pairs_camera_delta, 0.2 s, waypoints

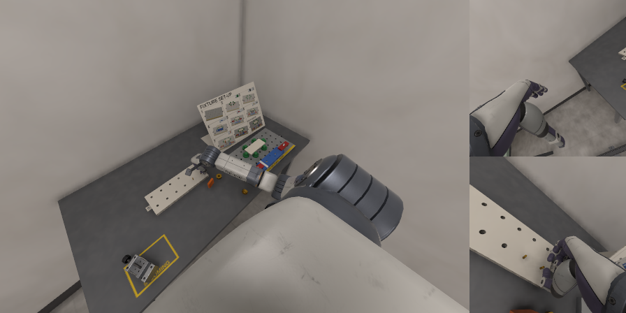R -181 77 825, 0 64 77, -70 -55 45, 6, tips 17 32 107, 18 62 108, 6 43 74, -10 40 66, -21 39 60. L -561 334 29, 0 64 77, 71 54 -45, 96, tips 15 12 123, 21 -106 124, 4 -106 125, -13 -107 122, -28 -104 102. Base. Head -45 50. Camera 720, 0 -64 -77

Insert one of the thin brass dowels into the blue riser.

R: position x=+1 y=+12 z=+17 rotation rx=-0.6 ry=+0.4 rz=-0.3 grip=+1 thumb thumb_x=+0 thumb_y=-1 thumb_z=+0 index index_x=+0 index_y=-1 index_z=+0 middle middle_x=+0 middle_y=+0 middle_z=-1 ring ring_x=+0 ring_y=+1 ring_z=+0 little little_x=+0 little_y=+0 little_z=+0 | L: position x=-1 y=+0 z=+0 | base forward=+0 left=+0 turn_left=+0.0 | head pan=+0.1 tilt=+0.0
